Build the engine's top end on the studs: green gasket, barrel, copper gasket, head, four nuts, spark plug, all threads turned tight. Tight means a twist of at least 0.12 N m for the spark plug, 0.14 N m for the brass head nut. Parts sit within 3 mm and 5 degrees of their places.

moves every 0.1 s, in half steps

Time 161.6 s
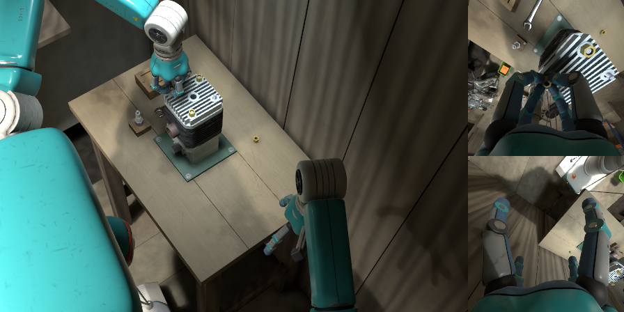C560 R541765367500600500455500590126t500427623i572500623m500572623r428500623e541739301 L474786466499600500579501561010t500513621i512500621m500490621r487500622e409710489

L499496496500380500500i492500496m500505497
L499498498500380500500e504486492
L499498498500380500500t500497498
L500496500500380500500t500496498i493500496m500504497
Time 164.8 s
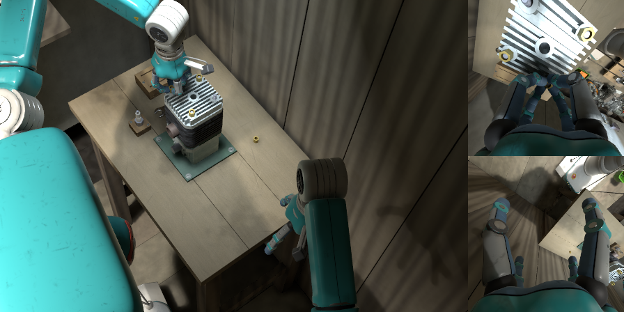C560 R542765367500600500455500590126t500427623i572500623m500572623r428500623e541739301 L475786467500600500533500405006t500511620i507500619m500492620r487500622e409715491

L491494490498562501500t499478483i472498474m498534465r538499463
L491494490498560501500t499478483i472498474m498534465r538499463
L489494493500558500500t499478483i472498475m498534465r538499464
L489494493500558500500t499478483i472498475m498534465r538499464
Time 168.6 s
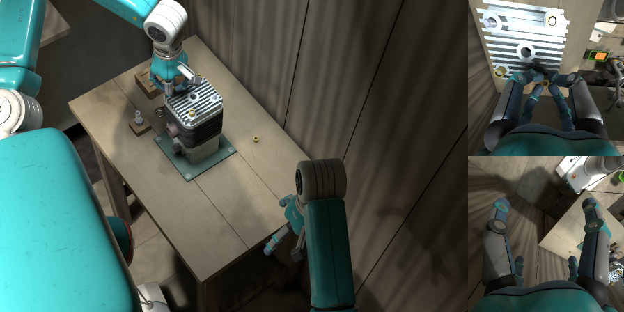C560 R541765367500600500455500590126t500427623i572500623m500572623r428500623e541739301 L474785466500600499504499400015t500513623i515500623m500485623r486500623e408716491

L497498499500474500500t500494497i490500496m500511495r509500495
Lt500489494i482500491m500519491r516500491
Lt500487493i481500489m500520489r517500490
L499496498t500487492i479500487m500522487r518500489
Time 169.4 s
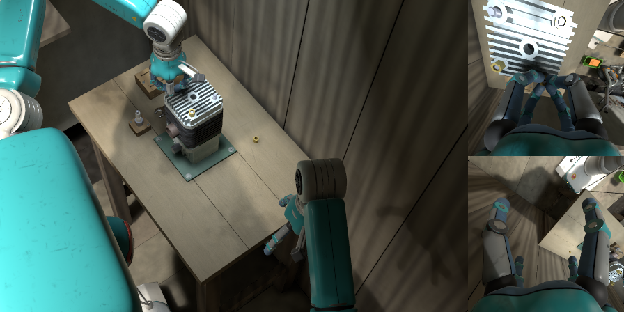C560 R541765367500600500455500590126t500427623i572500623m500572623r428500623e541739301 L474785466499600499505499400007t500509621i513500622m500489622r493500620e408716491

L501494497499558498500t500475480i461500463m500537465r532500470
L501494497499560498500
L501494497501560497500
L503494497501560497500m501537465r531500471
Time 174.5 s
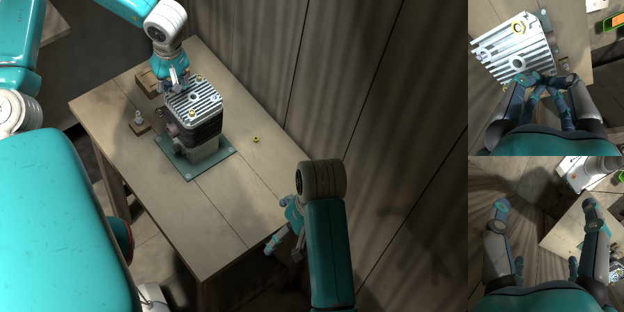C560 R541765367500600500455500590126t500427623i572500623m500572623r428500623e541739301 L474784466500600500444500417004t500506619i509500620m500489620r491500620e408716491

L497500497500558500500t500491494i480500486m500519487r519500487
L497498497500558500500t500490493i479500485m500520486r520500486
L499498496500560500500t500489492i478500483m500521485r521500484
L499498496500560500500i477500483m500522484r522500484
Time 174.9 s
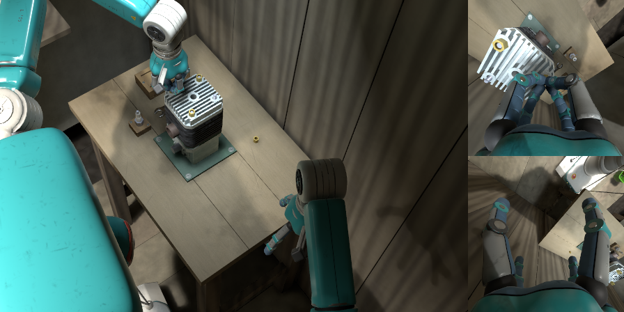C560 R541765367500600500455500590126t500427623i572500623m500572623r428500623e541739301 L474784466500600500415500447004t500506619i509500620m500489620r491500620e408717492

L499498496500558500500t500488491i476500481m500523483r523500482e502500499
L499498496500558500500i475500480m500524482r524500481
L499498496500558500500t500486490i474500479m500525481r525500480
L499498496500558500500i473500478m500526480
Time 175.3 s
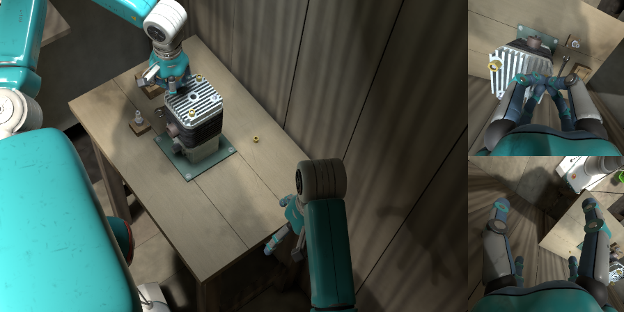C560 R541765367500600500455500590126t500427623i572500623m500572623r428500623e541739301 L474784466500600500401500487004t500506619i509500620m500489620r491500620e408718492

L499498496500560500500t500485489i472500477m500527479r526500478
L499498496500558500500t500485488i472500476m500528478r527500477
L498498494499538498500t500484487i471500475m500528477r528500476e500500500
Lt500483487i470500474m500529476r529500475
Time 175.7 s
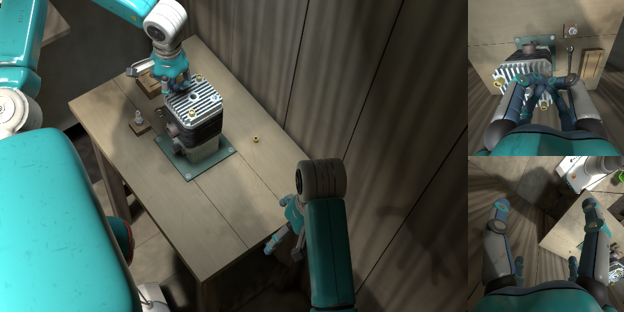C560 R541765367500600500455500590126t500427623i572500623m500572623r428500623e541739301 L474784466500600500403500524003t500506619i509500620m500489620r491500620e408719493

Lt500483486i469500472m500530474r530500474
Lt500482485i469500471m500531473r530500472
hold
Lt500487490i475500479m500525480r525500480
L498496494t500500499i491500494m500510495r508500495
Lt500510504i507500502m500495502r493500502
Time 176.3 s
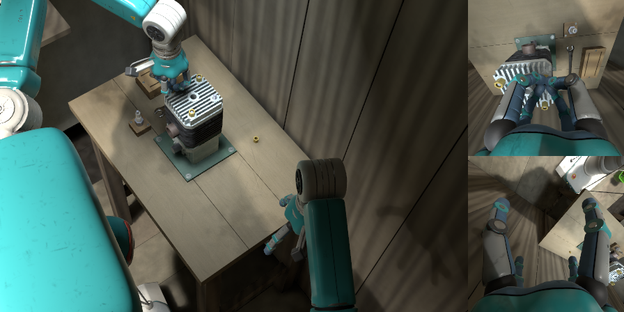C560 R541765367500600500455500590126t500427623i572500623m500572623r428500623e541739301 L474784466500600500403500525004t500506619i509500620m500489620r491500620e408719493

L498494494498496501500t500512504i510500503m500492503r490500503
L497494497498462501500t500511504i511500504m500490504r489500504
L498496501500422500500t500505502i506500502m500494502
L498498501500402500500r498500501e501490496
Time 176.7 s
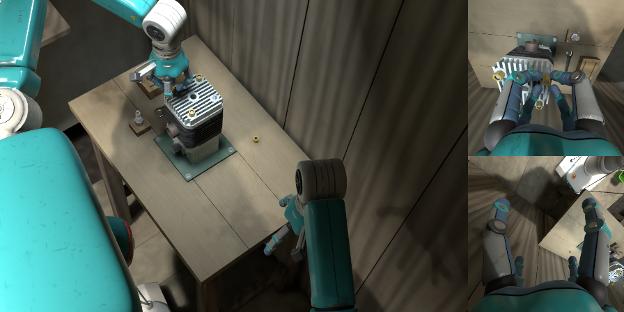C560 R541765367500600500455500590126t500427623i572500623m500572623r428500623e541739301 L474784466500600500400500496023t500518623i518500623m500482623r481500623e408718493

L499498498498398501500
L499496498498398501500
L498496501500398500500
L498498501500398500500e499490496
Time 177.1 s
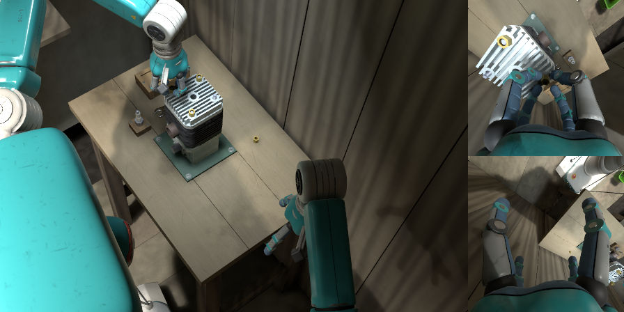C560 R541765367500600500455500590126t500427623i572500623m500572623r428500623e541739301 L474784466500600500430500428024t500518623i518500623m500481623r481500623e408717492

L497498499500396500500t500496500i497500500m500503500r504500500
L499496498499396498500t500494500i495500500m500505500r506500500
L499498498499402498500
L498498501498436501500t500495500i495500500m500505500r506500500
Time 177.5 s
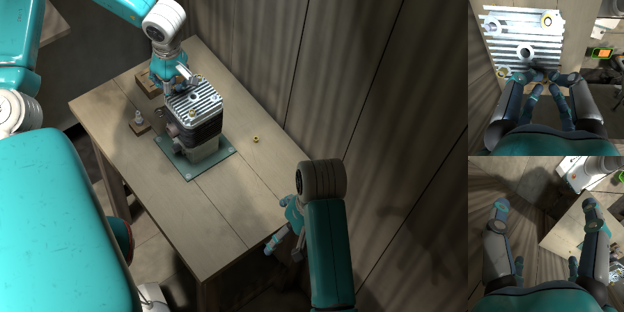C560 R541765367500600500455500590126t500427623i572500623m500572623r428500623e541739301 L474784466501600500499500400015t500513623i514500623m500485623r485500624e408715491

L497498499500476500500t500498499i497500499m500503499r504500498
L497498499500496500500t500494497i491500496m500509496r510500495
hold
Lt500495498
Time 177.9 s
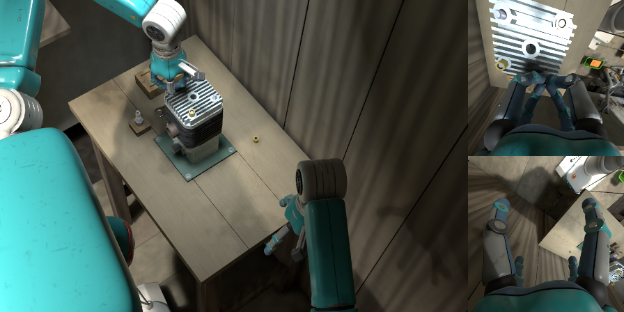C560 R541765367500600500455500590126t500427623i572500623m500572623r428500623e541739301 L474784466501600500510500400006t500508621i510500622m500490622r492500621e408715491

Li494500497m500506497
Lt500496498i492500496m500508496r506500497
Li491500495m500509495r508500496
L497498499500502500500t500495497i490500494m500510494r509500495
L497498499500522500500t500495497i489500494m500511494r510500495e501496497
L497498499500544500500t500494497i487500493m500513493r511500494
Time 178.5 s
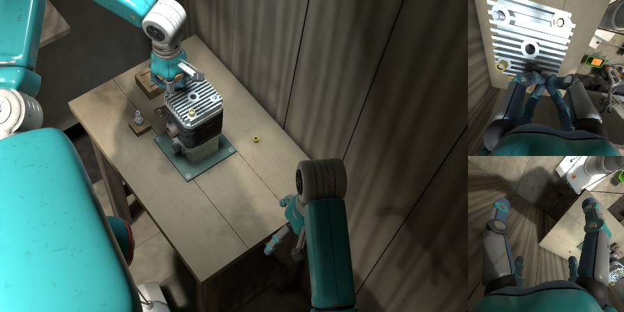C560 R541765367500600500455500590126t500427623i572500623m500572623r428500623e541739301 L474784466501600500503500400004t500507621i510500622m500490622r492500621e407715491

L497498499502554499500t500494496i486500492m500514492r512500493
L499498498502556499500t500493496i485500491m500515491r514500492
L499498496500558500500t500492495i484500490m500516490r515500490
L499498496500558500500i483500489m500517489r516500489
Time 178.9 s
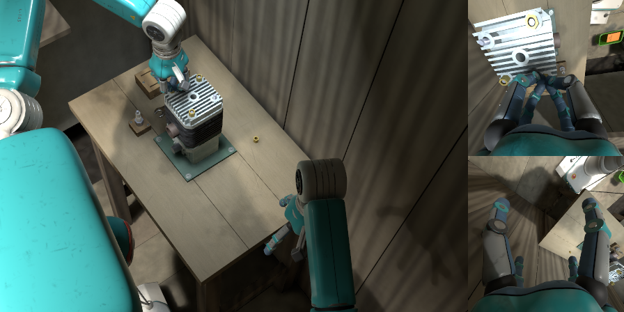C560 R541765367500600500455500590126t500427623i572500623m500572623r428500623e541739301 L474784466501600500462501407003t500506621i509500622m500490622r492500621e408716492

L499498496500558500500t500491494i482500488m500518488r517500488e500500500
L499498496500558500500t500490493i481500487m500519487r518500487
L499498496500558500500t500489493i480500486m500520486r519500487
L499498496502556499500t500489492i479500485m500522485r520500485
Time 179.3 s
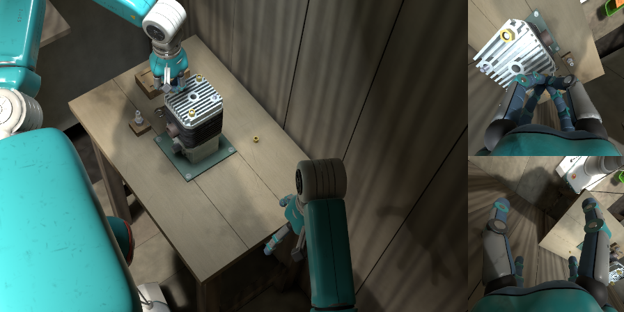C560 R541765367500600500455500590126t500427623i572500623m500572623r428500623e541739301 L474784466500600500427500432003t500506620i509500622m500490622r492500621e407717492

L499498496502556499500t500488491i478500484m500523484r521500484
L499498496500558500500t500487491i477500483m500524483r522500483
L499498496500558500500t500486490i476500482m500525482r523500482e502500499
L499498496500558500500i475500481m500525481r524500481
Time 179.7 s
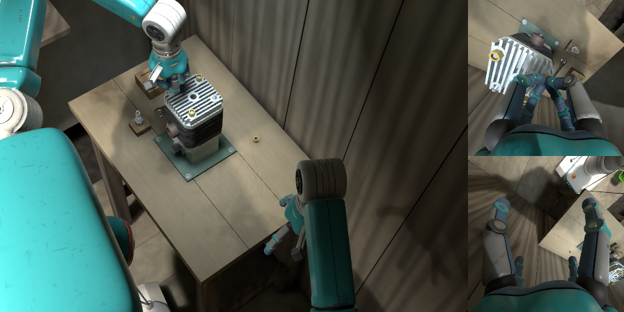C560 R541765367500600500455500590126t500427623i572500623m500572623r428500623e541739301 L474784466501600500405501468002t500506620i509500622m500490622r492500621e407717492

L498498494500558500500t500485489i474500480m500526480r525500480
L498498494500556500500i473500479m500527479r526500479
L498498494500556500500t500484488i472500478m500528478r527500478
L498498494500556500500t500483487i472500476m500529476r528500476
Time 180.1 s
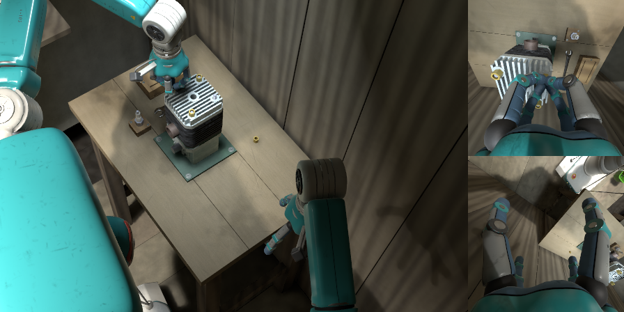C560 R541765367500600500455500590126t500427623i572500623m500572623r428500623e541739301 L474784466501600500401500510002t500506620i509500621m500490622r492500621e407719493

L498498494500536500500t500482486i471500475m500530475r529500475
L498498494500514500500
hold
hold
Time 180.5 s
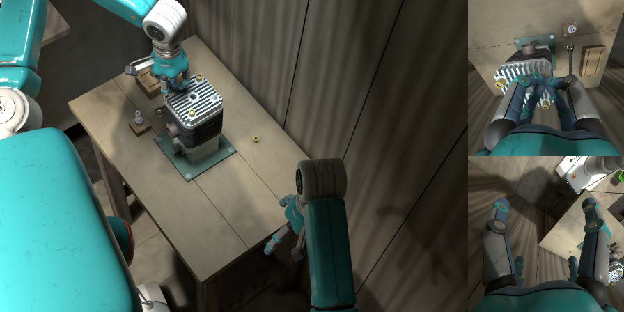C560 R541765367500600500455500590126t500427623i572500623m500572623r428500623e541739301 L474784466500600501404500527002t500506620i509500621m500490622r492500621e408719493

L498496494t500484488i472500477m500528477r527500477e499492498
Lt500493494i484500488m500517488r516500488
L498494494t500507501i501500499m500500498r498500499
L496492495500492500500t500514504i510500502m500491502r490500502
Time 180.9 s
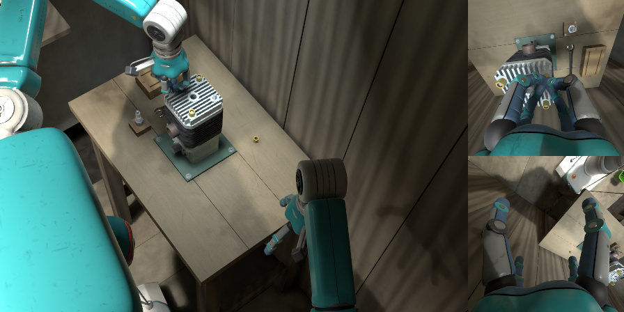C560 R541765367500600500455500590126t500427623i572500623m500572623r428500623e541739301 L474784466500600501404500527001t500506619i508500621m500491621r491500621e408718492

L497492497499456498500m500489502r489500502
L497496499499418498500m500491503
L498498501498400501500m500496501r496500501
L500498500498398501500e501490496
